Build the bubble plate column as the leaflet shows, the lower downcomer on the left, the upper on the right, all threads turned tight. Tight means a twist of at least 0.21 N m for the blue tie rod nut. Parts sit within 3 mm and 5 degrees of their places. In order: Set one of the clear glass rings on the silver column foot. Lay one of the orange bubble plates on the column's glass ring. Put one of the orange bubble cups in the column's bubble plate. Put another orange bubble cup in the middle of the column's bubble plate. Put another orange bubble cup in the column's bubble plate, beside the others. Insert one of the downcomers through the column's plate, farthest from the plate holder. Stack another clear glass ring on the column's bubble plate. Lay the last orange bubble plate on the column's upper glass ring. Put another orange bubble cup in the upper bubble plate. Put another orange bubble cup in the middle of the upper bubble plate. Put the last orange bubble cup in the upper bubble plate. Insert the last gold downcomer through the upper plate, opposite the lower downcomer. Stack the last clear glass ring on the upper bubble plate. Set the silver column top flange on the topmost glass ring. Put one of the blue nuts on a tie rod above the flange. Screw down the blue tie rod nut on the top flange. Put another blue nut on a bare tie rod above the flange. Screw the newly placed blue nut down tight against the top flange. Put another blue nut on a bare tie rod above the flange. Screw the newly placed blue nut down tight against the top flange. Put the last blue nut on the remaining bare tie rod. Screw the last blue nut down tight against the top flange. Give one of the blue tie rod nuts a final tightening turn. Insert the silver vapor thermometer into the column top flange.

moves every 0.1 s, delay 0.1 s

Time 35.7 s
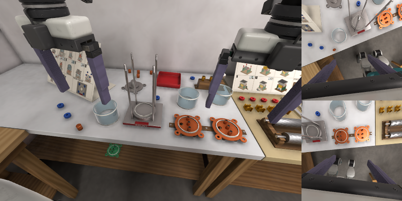C540 R554555309500600500593500463128e603499254 L456551321500600500593500463128e391489285 E521541

hold
R500497500 L500498500
R500491500e500491500 L500491500e500491500
R500483500e500482500 L500483500e500482500
R500477500e500478500 L500477500e500478500
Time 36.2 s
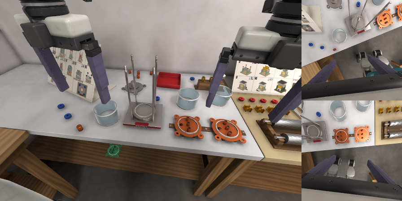C540 R554554309500600500593500463128e603499254 L456551321500600500593500463128e391489285 E521541

R500474500e499478500 L500474500e501477499
R500477500e499479500 L500476500e501478499
R500480500e500480500 L500480500e500480500
R500481500e500480500 L500481500e500480500
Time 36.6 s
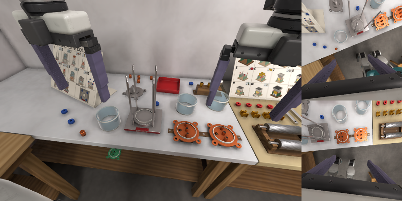C540 R554553309500600500593500463128e602499254 L456549321500600500593500463128e391488285 E521541

R500481500e500480500 L500481500e500480500
R500484500e501481500 L500483500e499481501
R500490500e502485500 L500489500e499485502
hold
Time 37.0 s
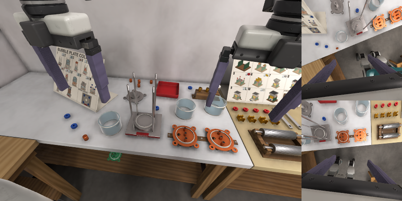C540 R554555309500600500593500463128e603499254 L456551321500600500593500463128e391489285 E521541

hold
R500499500
hold
hold
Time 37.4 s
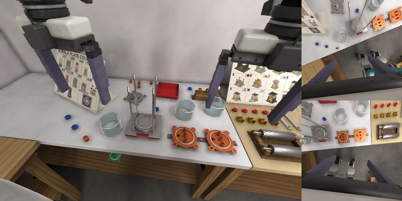C540 R554555309500600500593500463128e603499254 L456551321500600500593500463128e391489285 E521541

hold
L499500500
L498499501500499499500
L496498502501498499500
L493498503501497499500e495502494
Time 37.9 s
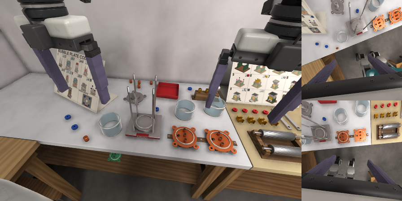C540 R554555309500600500593500463128e603499254 L455551322501600501593499464128e389490284 E521541

L491498503501497498500e493503491
L490497503501496497500e491505491
L489497504501495497500e490506491
L487497504501495496500e489507490
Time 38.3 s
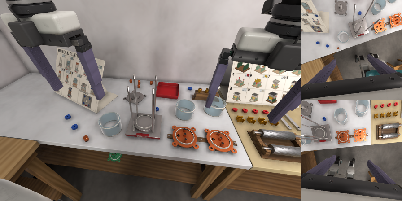C540 R554555309500600500593500463128e603499254 L451549323505600502595496470128e386492281 E521541

L486497504500495496500e488509489
L486498504500495495500e488510489
L486499504501494495500e486513488
L486500503501494494500e486515489
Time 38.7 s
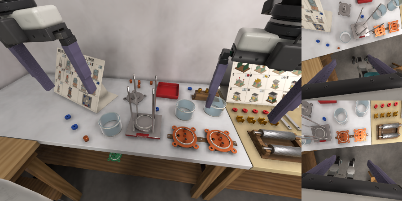C540 R554555309500600500593500463128e603499254 L445549325513599504597488478128e379497276 E521541

L486501503500495494500e486517489
L487502503500495493500e487519491
L489503503500496493500e487521492
L491505502499497492500e489522495
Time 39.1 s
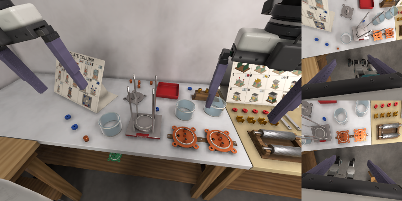C540 R554555309500600500593500463128e603499254 L439550327524597505596477485128e373506271 E521541

L493506502499498492500e490523496
L497507503499499492500
L500508503499499492500e493525502
L503508503498500492500e494527505
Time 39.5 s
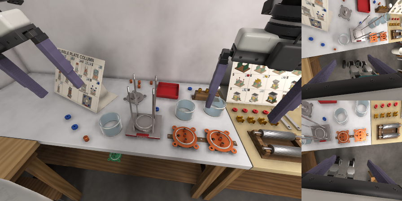C540 R554555309500600500593500463128e603499254 L437553328537593504593464488128e369518271 E521541

L507508503498502492500e497525509
L511508503499504493500e499524512
L514507503499505493500e501522514
L516506503499506494500e503521518
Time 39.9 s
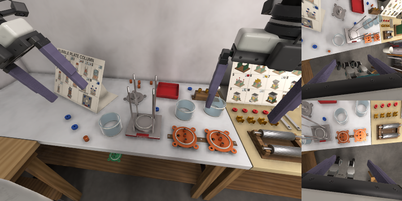C540 R554555309500600500593500463128e603499254 L442556329548588500587453484128e368528275 E521541

L518506503500507495500e504518520
L521504503500508497500
L522502502500508498500
Re500500500 L522501502501508499500e510506521
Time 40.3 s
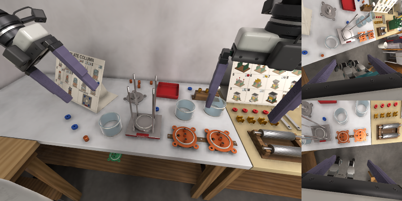C540 R554555309500600500593500463128e603499254 L451558330552585493582448475128e372535285 E521541

L522500501502509500500e512501520
Re500500500 L523498501503510501500e513496522
L522499501503509503500e514494521
L519497501504508504500e514490519
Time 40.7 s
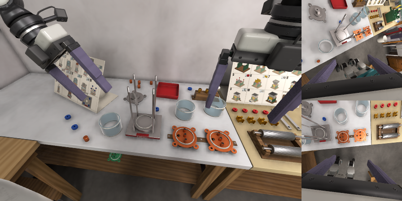C540 R554555309500600500593500463128e603499254 L460557331549587490578451462128e377534295 E521541

L516497501504508505500e513485516
L514496501504507505500e513485515
L512495502504506506500e513482513
L509495502505505507500e512480510
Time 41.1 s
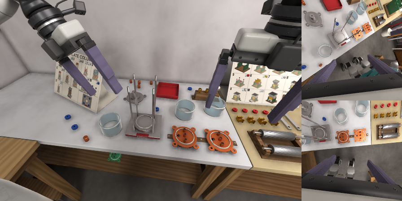C540 R554555309500600500593500463128e603499254 L467556331540591490577461450128e383528302 E521541

L507494503506505507500e512479508
L505495503506504507500e511480506
L502495504506503508500e510479504
L500494504505502508500e509479502
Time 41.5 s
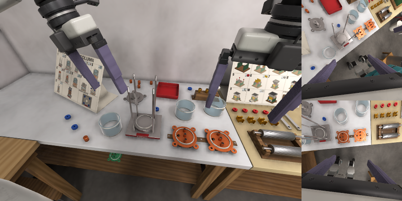C540 R554555309500600500593500463128e603499254 L469554333528596496578475442128e388518304 E521541

L499493504505501507500e508479499
L498493505505501506500e507481498
L497493505505501506500e506482497
L496494505505500506500e506483497
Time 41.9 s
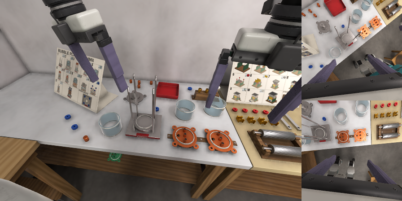C540 R554555309500600500593500463128e603499254 L468550335518598503579487440128e391509304 E521541

L496494504504499505500e505485496
L496495503503499505500e504487496
L496495503503500504500e503489496
L496496503503500503500e502492497
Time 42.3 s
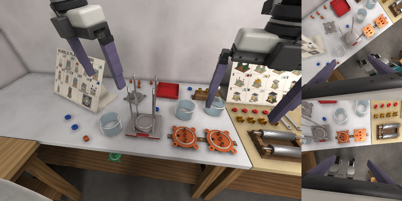C540 R554555309500600500593500463128e603499254 L466548336511599509580496440128e393504302 E521541

L497497502502499502500e502494497
L498498501501499502500
L499498501
hold
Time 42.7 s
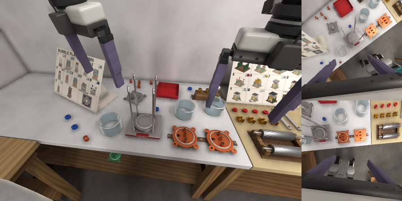C540 R554555309500600500593500463128e603499254 L465547337508599511580500441128e394502301 E521541

hold
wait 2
R497501499500501501500
R492502498499502504500
R487503497499503506500e502500499
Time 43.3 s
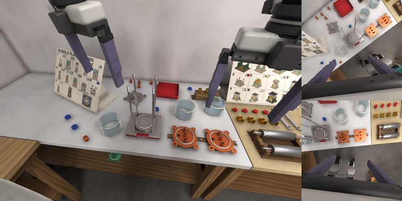C540 R553555309499600500593501462128e603499254 L465547337508599511580500441128e394502301 E521541

R482503497499504509500e502498497
R477502495498506511500e503499496
R472502493497508513500e503500497
R468500492496510516500e504500496
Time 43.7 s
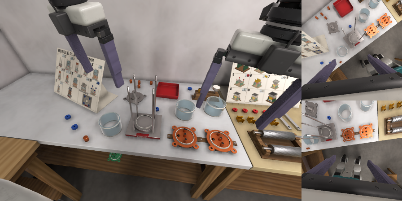C540 R544556307484599498588513455128e604499252 L465547337508599511580500441128e394502301 E521541

R463497492494512518500e505501495
R460494492492515520500e504501496
R458490493491517522500e506501494
R457484495489519524500e507502493 L500500500
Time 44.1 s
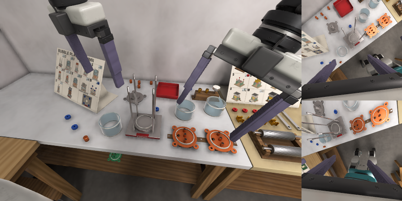C540 R527555304457590495571531436128e606499250 L465547337508599511580500441128e394502301 E521541

R457478498486522525500e507502493
R459473503483525526500e507502493
R464469509480528527500e507502492
R471466517477531527500e507502492
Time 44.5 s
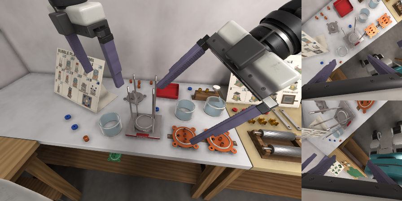C540 R509545304425566499530532410128e608499247 L465547337508599511580500441128e394502301 E521541

R478466525474534527500e507501492
R488469534471536527500e506500492
R498476541468537526500e503498493
R508484546466538524500
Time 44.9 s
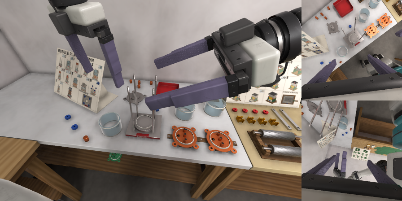C540 R501531317410536523473492404128e610499244 L465547337508599511580500441128e394502301 E521541

R518492548465540524500
R528499548465541525500
R538508546466542525500
R548515541467543526500
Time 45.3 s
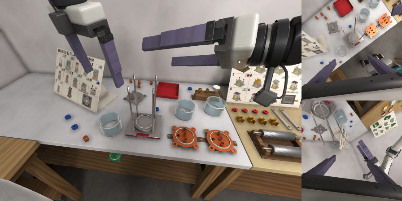C540 R510528338424526559441433454128e609495241 L465547337508599511580500441128e394502301 E521541

R557520534469545527500e497491493
R566521525472547529500e497490492
R571519515475549532500e499491490
R574515505477550535500e500493489
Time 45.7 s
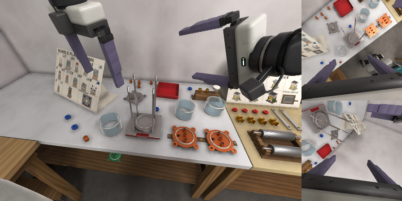C540 R537537351463534586473407525128e609492237 L465547337508599511580500441128e394502301 E521541

R574512493480550535500e502494487
R571509481484549534500e504496485
R565507470486547531500e505497484
R556506462486544527500e505498483
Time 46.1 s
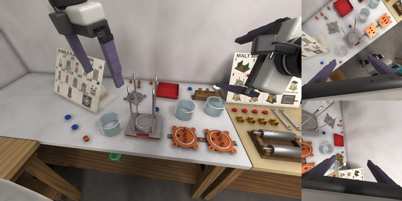C540 R569542345507552585550424542128e611490230 L465547337508599511580500441128e394502301 E521541

R545506455486539523500e505499484
R534507449486535520500e505500484
R525506446485531518500e505500484
R516506444485527517500e505501485
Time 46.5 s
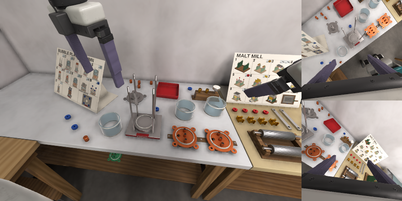C540 R587546324528574561589456513128e614491222 L465547337508599511580500441128e394502301 E521541

R508504445485524515500e504501487
R503502446484521513500e504502489
R500499449484517512500
R499497453485513512500
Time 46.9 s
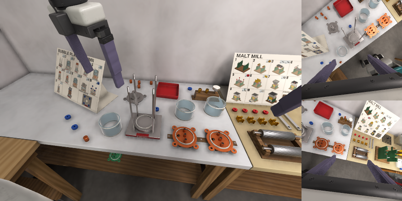C540 R590548300526591532597477488128e617492216 L465547337508599511580500441128e394502301 E521541

R500496460486509512500
R504497473489502512500
R508498489494497511500e511517494
R510500500498495508500e509516498
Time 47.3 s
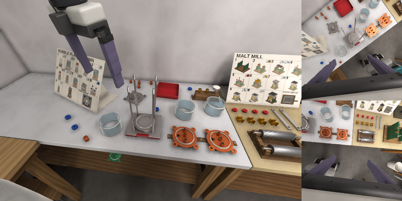C540 R591546285510599514598492482128e621498211 L465547337508599511580500441128e394502301 E521541

R509501504500495505500
R507501504501496503500
R505501503
R503501502500499500500
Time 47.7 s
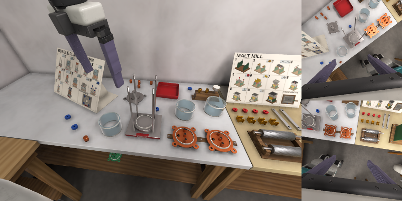C540 R595547285502599514599500488128e623501210 L465547337508599511580500441128e394502301 E521541

hold
hold
hold
B500500502
